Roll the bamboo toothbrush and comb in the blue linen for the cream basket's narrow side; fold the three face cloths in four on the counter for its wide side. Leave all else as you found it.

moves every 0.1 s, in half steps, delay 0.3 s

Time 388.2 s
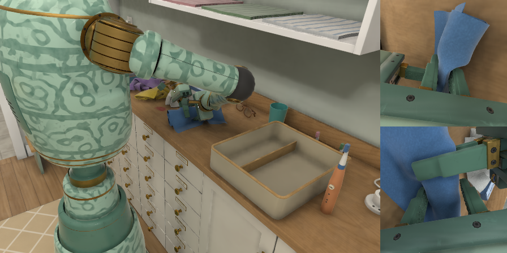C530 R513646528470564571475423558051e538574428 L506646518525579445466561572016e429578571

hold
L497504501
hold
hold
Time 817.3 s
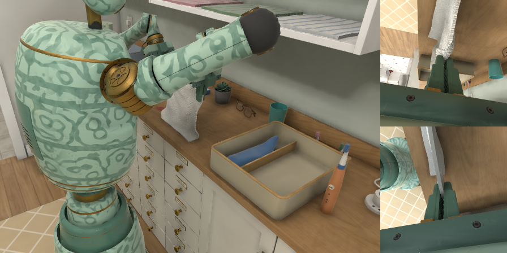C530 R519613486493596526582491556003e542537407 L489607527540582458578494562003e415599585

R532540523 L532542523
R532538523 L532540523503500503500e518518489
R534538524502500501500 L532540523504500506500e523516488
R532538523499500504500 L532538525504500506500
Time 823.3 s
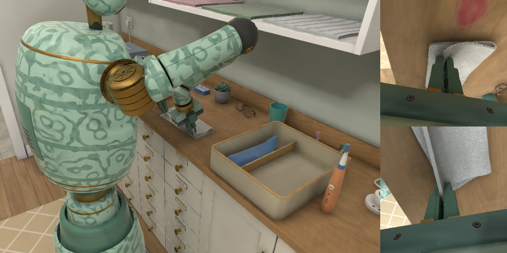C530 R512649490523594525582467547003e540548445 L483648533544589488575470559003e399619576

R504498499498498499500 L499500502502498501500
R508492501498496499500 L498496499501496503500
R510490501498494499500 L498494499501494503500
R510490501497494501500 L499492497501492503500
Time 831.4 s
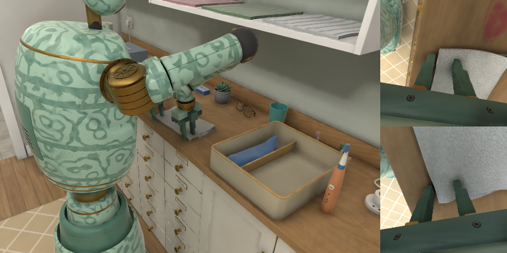C530 R508653491508599506576489564032e541553446 L476652528514598512576481563028e423613577

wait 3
R501506498500500500492 L500506500500500500495
R500506500 L501506503501500498500
R501506503499500502497 L503504503501500498494
R503504503 L505504504
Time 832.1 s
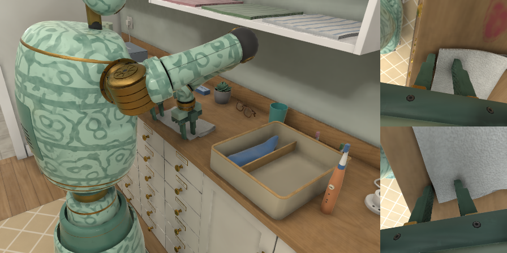C530 R508653491509599507576489564033e541553446 L476652528514598512576482563027e423613577

R505506504499500502494 L505504504500500500497
R505506504500500500500 L504504506
R506506502500500500496 L504506506500498500495
R505506504
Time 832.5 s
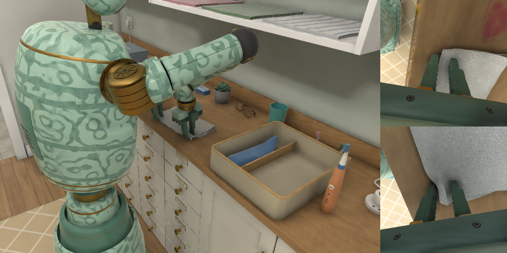C530 R509653492508599507576489564018e541554446 L476652529515598512576481563015e423613577

R505506504500500500496 L503504503500500500497
R505506504 L504504506
R505506504500500500497 L504506506500500500497
R507506504 L505506504
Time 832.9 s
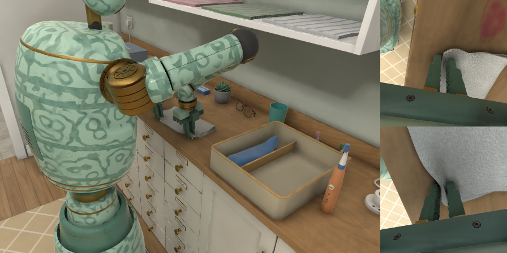C530 R509653493508599507576489564013e541554446 L477652529515598512575481563010e423613577

R505506504 L505504504
hold
R504506501
R504506501498500499490 L501506503
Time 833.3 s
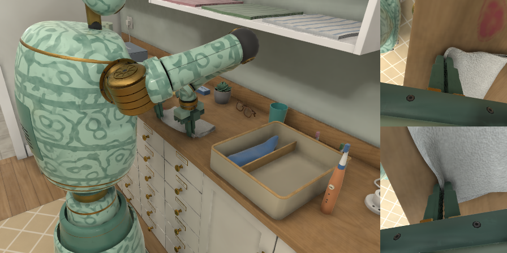C530 R511653493508599507576489564005e541554446 L478652530515598512575481563003e423613577

R502506501
hold
hold
hold
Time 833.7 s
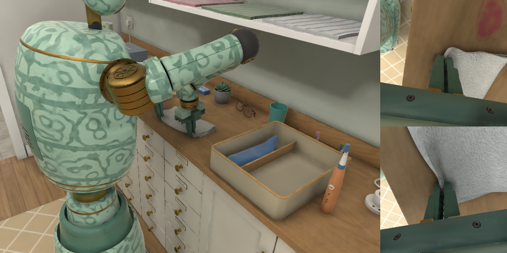C530 R511653494508599507576490564004e541554446 L478652530515598512575481563003e423613577

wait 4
R502500501 L501500503
R504492501 L503494503
R505486504 L503488503
R505484504 L504484501
R507480504502498501500 L505480504500498500500
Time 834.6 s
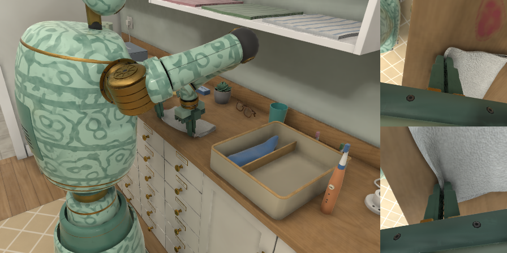C530 R511652494508599506576490564004e541553445 L478651531515598512575481563003e424612577

R510478507502496501500 L507478504499496502500
R515478507500494500500 L511476504499494504500
R519476506498492499500 L516476501497494503500
R521476507500492500500 L520476502497492503500
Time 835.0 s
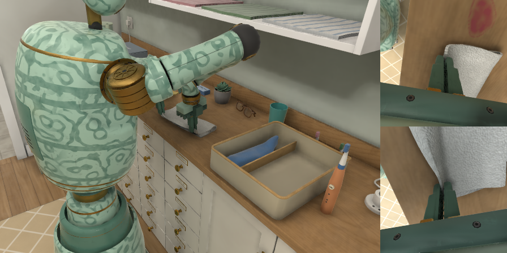C530 R513648495508599507576489564004e541551444 L479647531514598512575481564003e425609578

R520476509500492500500 L520476504497492503500
R520476511500492500500 L518478508497494503500
R519478512497494501500 L518478510494496504500
R517482514 L515480511494498504500
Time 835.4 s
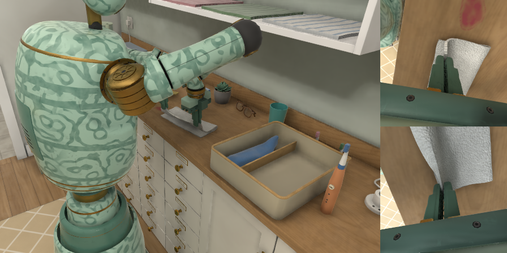C530 R518642497507599507572490569004e541547440 L484641532511599511571485568003e431602580

R514484515499498502500 L513484511494498504500
R511486512499498502500 L511486512
R509488511497500501500 L509488511497500503500e504490501
R509490511497500501500 L507492511
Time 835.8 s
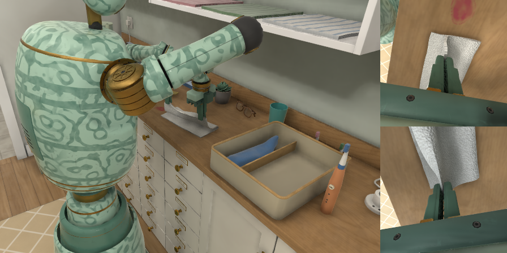C530 R522637500506600506570491571004e541545439 L487636535507599507570490571003e433598580

R508494509 L506494508497500503500
R504498506 L504496506
L502500501
hold
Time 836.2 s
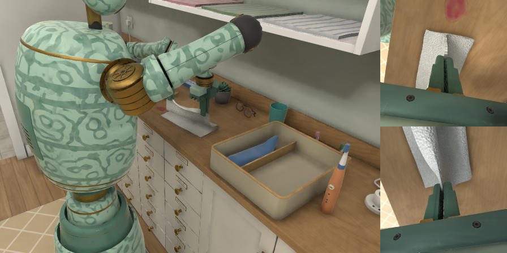C530 R524634502505600505570493571004e541544440 L489634537506600506570492571003e433597580

hold
R508498507499502502500 L513500513500502500500
R518496514499506502500 L526496525499506502500
R523496520497504501500 L529496526
R524496523497500501500 L526496523
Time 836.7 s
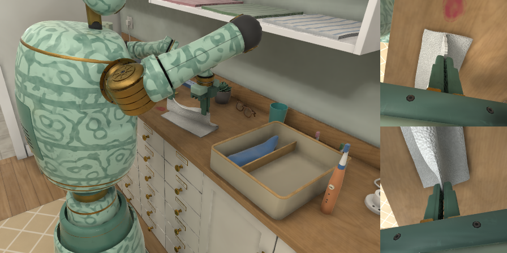C530 R524634503505600505570493571004e541545440 L490633537505600505571493570003e434596580

R526496525 L527496526497500501500
R527498528499500502500 L531498529
R532502531499500504500 L533502534497500501500
R535504534497500503500 L536506537497500501500e518504491
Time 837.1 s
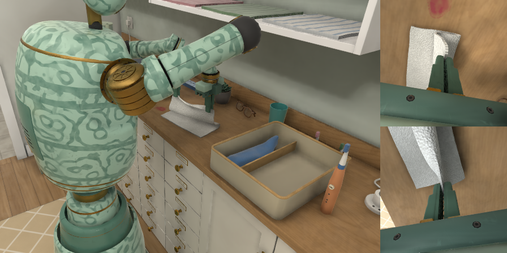C530 R530633508504600504572495569004e540546443 L496632543504600504572494569003e436596580

R536512537 L539512536497500503500e521510486
R537520535497500501500 L541520536
R536526533497500503500 L539526536497500501500
R532528531497498503500 L533528534497498501500
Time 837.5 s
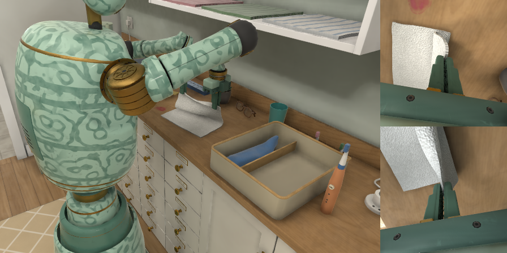C530 R537633515501600502572498569004e539551448 L504632551502600502573498569003e440597577

R529528528497498503500 L531528529497498501500
R526528525 L526530523497500503500
R521526519499500502500 L521528519
R516526516497500503500 L518526516499500502500
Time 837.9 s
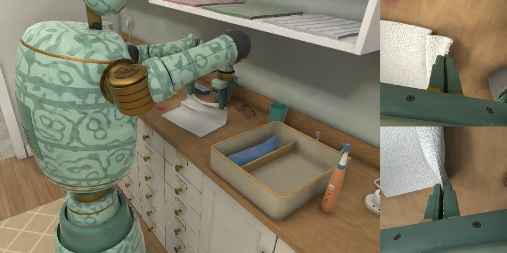C530 R544638521499600499572501569004e537557455 L511636558500600500572500569003e443600574

R515524513497500503500 L515524513497500503500
R513522513497500501500 L511522512
R506514506 L506514506
hold
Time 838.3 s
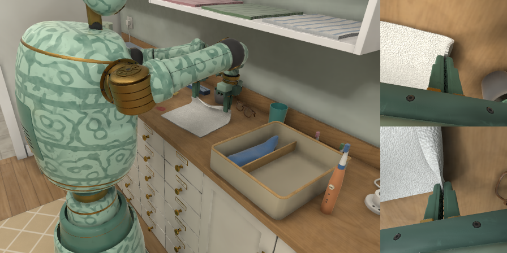C530 R549644526497600497572504569004e534566462 L517642563497600497572504569003e448603569

hold
R498500499499500502500
hold
hold
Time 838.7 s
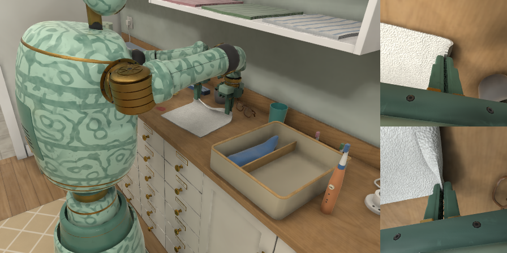C530 R551646528497600497572505569004e533568464 L518645564497600497572505569003e449603569

hold
R496494494 L495494496
R492486491500500500500 L492486493
R489482490501500498500 L490482491500500500500
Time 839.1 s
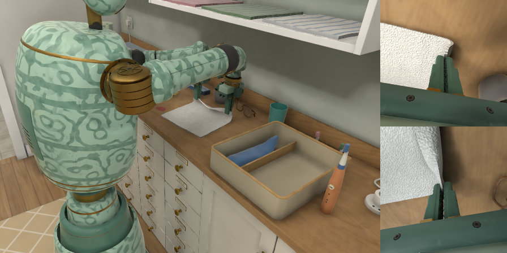C530 R551646528496600497572505569004e532569464 L518645564497600497572505569003e449603569

R489482488 L489482488503500499500
R489482488503500499500 L489482488
R487482487 L487482487501500498500e493490510
R486480485501500498500 L484482484501500498500e490492511
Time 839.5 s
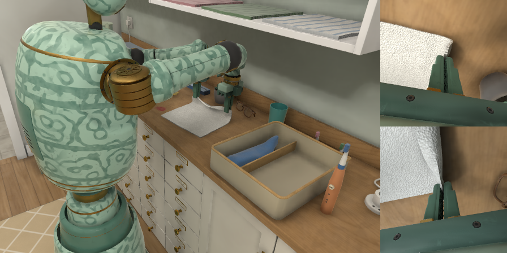C530 R549643526497600497572504569004e534564461 L516641563497600497572504569003e447602571

R482480484501500498500 L480482483503500499500
R479480481503500497500 L479482481503500497500
R478482478505500497500 L478482478503500497500
R474482475506500496500 L474480475506500496500
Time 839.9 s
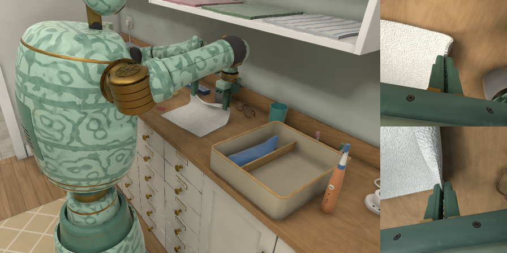C530 R547639524498600499572502569004e536560458 L514638560499600499572501569003e445601572

R473480474504500493500e504456470 L471480472506500496500
R471484472504500493500e502456469 L466486470506500494500e490484511
R469490471506500494500 L464492469506500494500e481488513
R468500469506500494500 L464502467504500493500
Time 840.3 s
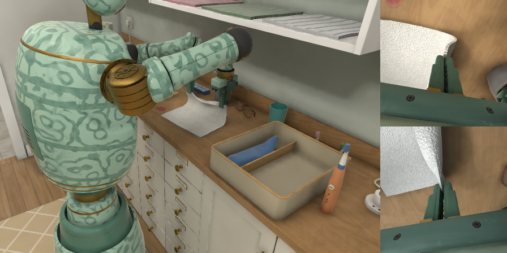C530 R541634519502600503572497569004e539551449 L508632555503600503572495569003e440598577

R468512469506500494500 L467510466504500495500
R469518471506500494500 L468518469506500496500
R469522471506500496500 L467522471506500496500
R473524474504500495500 L471526472506500496500
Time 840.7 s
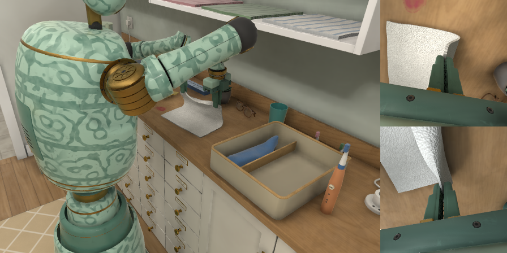C530 R534632512507599507572490568004e540546444 L500631548508599507572489569003e436598579

R476526477504500495500 L474526475504500495500
R480528479504500495500 L476528477503500497500
R481528481504500495500 L479528481503500497500e491518495
R482528484504498495500 L482528484503500497500
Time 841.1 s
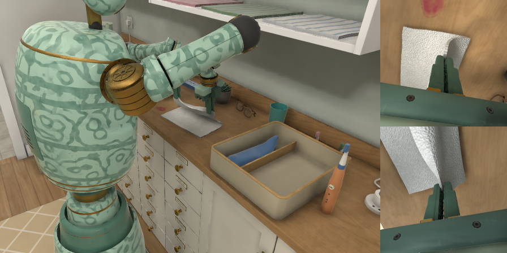C530 R528637507511599511572485568004e540545442 L494636541512599512571483568003e433601579

R484528484504500495500 L483528486504500495500
R487528487505500497500 L487528487
R490524491503500497500 L489526488503500497500
R492522491503500497500 L490524491
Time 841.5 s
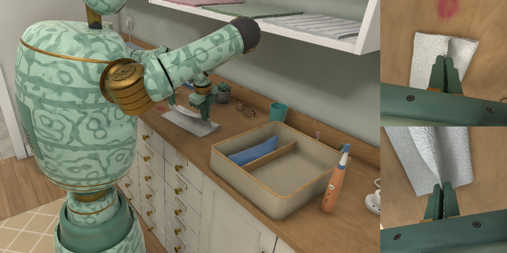C530 R524642503514598513571480568004e540547442 L490641537514598514571480568003e430606578

R492522493503500497500 L492522493503500497500
R494522494503500497500 L494522494
R493520496 L494520494503500499500
R497512497 L497512497503500499500
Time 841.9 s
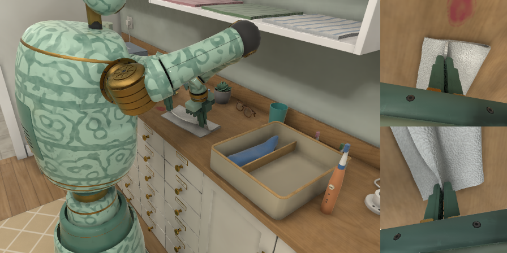C530 R522647501516598515571478567004e541549443 L487646535516598515571478567003e429609577

L498506499
hold
hold
R495496496501500498530 L493496496500500500532
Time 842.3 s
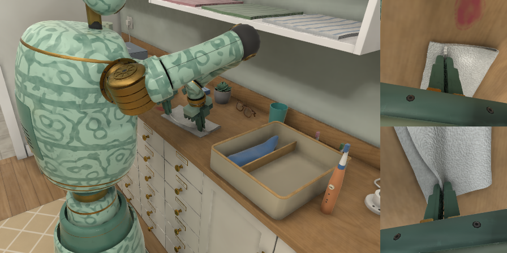C530 R521650500517597516570476567004e541551444 L486649534517597517570476567003e428611576

R492490491501500498533 L489490490500500500535
R492486491 L489486490
R496482494500500500504 L493482496501500498505
R499478496 L494478500
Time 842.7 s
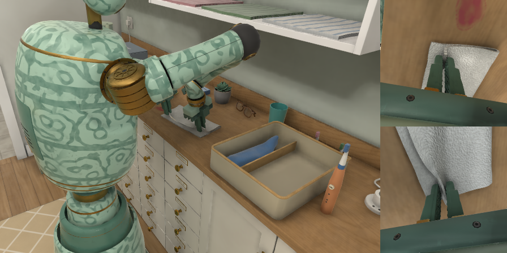C530 R520649499517597517570476567037e541550444 L485648533517597517570476567036e428610577

R497476495500500500503 L493476502500500500503
R499472496 L492472504e509470511
R501472496e493468483 L493470508499500502508
R501484496499506502500 L492476518496502501500
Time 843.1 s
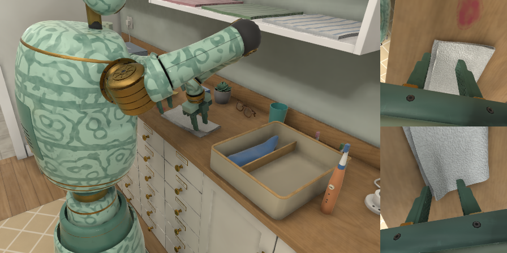C530 R520644498517597517570476567044e541546441 L483643533518597517570475567044e429606578

R501496498501514504500 L488480530489502501512
R501502503501516504500 L482478543483504501500
R501504503500516506500 L479472552479506501516
R502504501500518506500 L476468562476506503500
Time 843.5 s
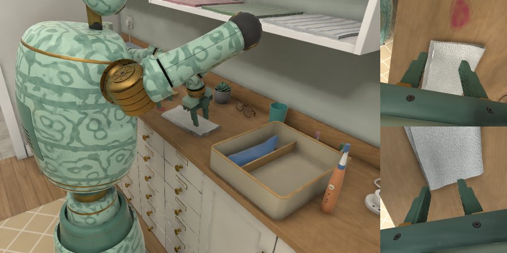C530 R520640497517597516574477563044e540543439 L482637537517598513571478567064e425602582

R504504501501520504500 L475466565476506503512
R504504501501522504500 L474468561479504501500e434480510
R504502501500522506497 L478470556480504502508
R504502501499524508500 L481476546482504503500
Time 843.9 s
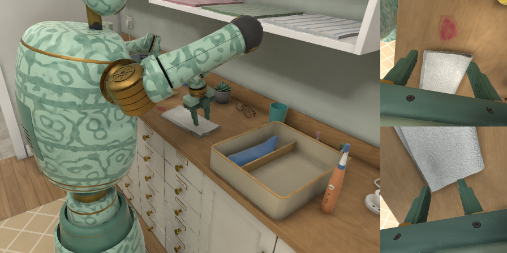C530 R521640498515598514582480554044e541545439 L477631548516599497574490567092e412600585

R504504501499528508500 L486482536485504501500
R504504501499530508500 L492492518
R504504501499530508500 L496498505
R506504502501532509500
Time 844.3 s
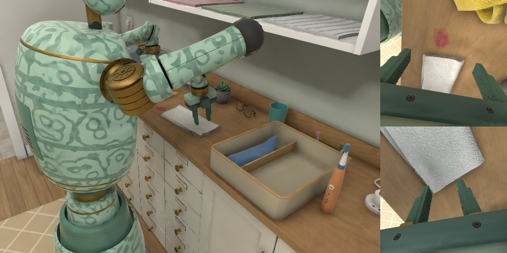C530 R522641498512599511592485536041e542547438 L472624560514597481576502564100e399596587

R505504504501532509500
R505504504501534509497
R505504504501534511500
R505504504501534511500
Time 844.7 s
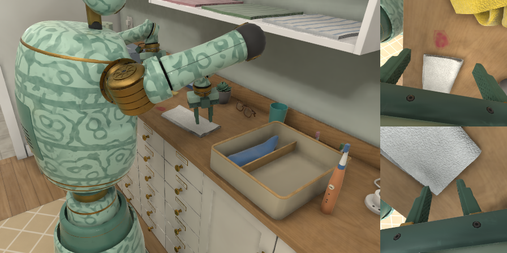C530 R523641499508599509599491513041e544550437 L472623560514597480577502564100e398595587

R505504504499534508500 L500502500
R503504503499534508500
R505504504501534511500
R506504502501532511500
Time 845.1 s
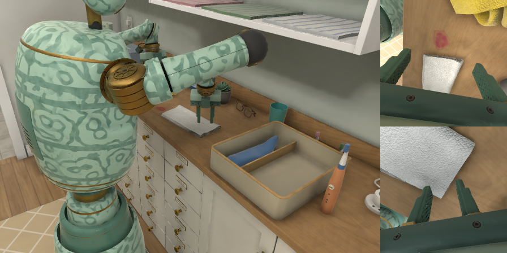C530 R524641500502600508599499486038e545553436 L472623561514597480577502564100e398595587

R505504504501532509497
R503504503500530506497
R503504503500526506500e501498496
R503502503499524508500
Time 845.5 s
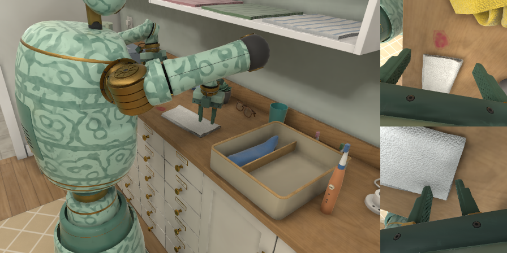C530 R526642501497600508592506462035e546556434 L472623561514597480577502564100e398595587

R503502503500524506500
R503502503500522506500
R502502501500520506500
R502502501501518504500
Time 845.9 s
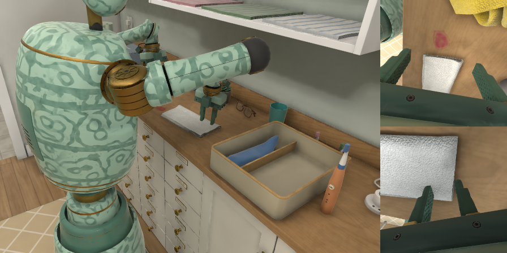C530 R527642502493599508583510445035e547557434 L472623561514597480577502564100e398596588

R503504503501516504500
R503504503501516504500
R501502503501516504500
R500502500
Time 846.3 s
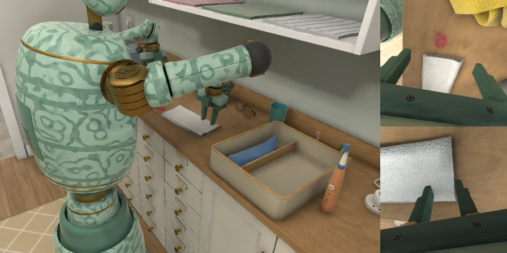C530 R527642502491599510573513434035e547559433 L472623561514597480577502564100e398596588

hold
hold
hold
R498508499
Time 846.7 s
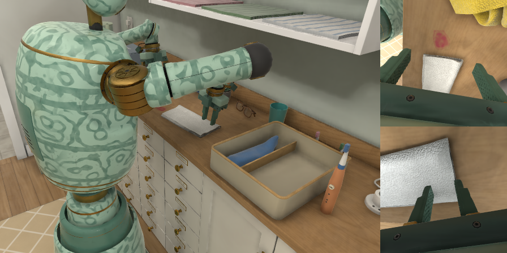C530 R528643502489599511568515428035e548559432 L472623561514597480577502564100e398596588

R497516497
R497522497
R495526496
R495528496
R495528496
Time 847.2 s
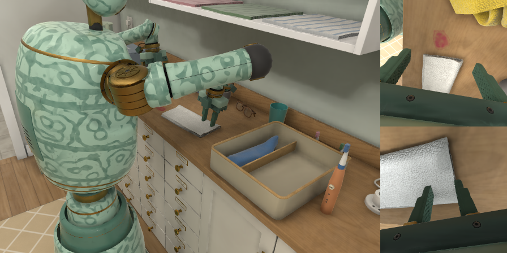C530 R527645502489599511568515429035e548560432 L472623561514597480577502564100e398596588

R497524497
R497518497
R499510497
hold
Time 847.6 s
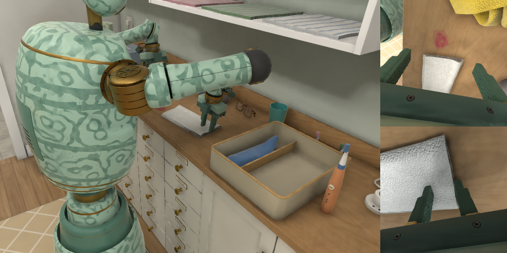C530 R526650501489599510568515429035e548563433 L472623561514597480577502564100e398596588

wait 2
R500504500
R500508500
R498510499500500500497
R498510499
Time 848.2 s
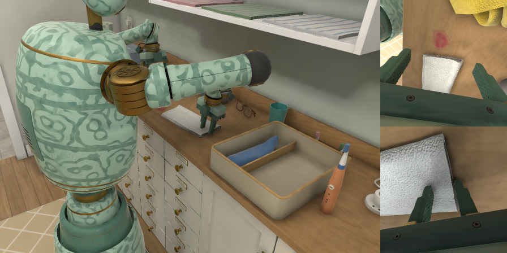C530 R526652501489599511568515429035e548565433 L472623561514597480577502564100e398596588

R500512500
R500502500
hold
hold
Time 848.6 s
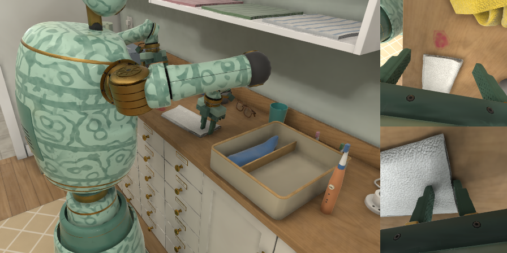C530 R526653501489599511568515429032e548565433 L472623561514597480577502564100e398596588

R498502499500500500503
hold
R500504500
R501504498500500500497
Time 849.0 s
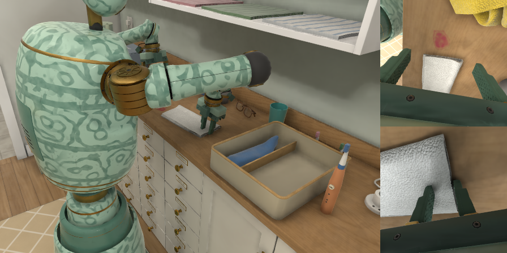C530 R526652501489599510568515429032e548565434 L472623561514597480577502564100e398596588

hold
R500506500
hold
hold
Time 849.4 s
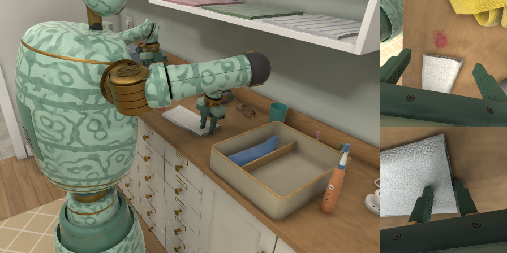C530 R526652501489599510568515429032e548565433 L472623561514597480577502564100e398596588

hold
R498506499500500500496
R497506501
R497506503500500500494
R494504504
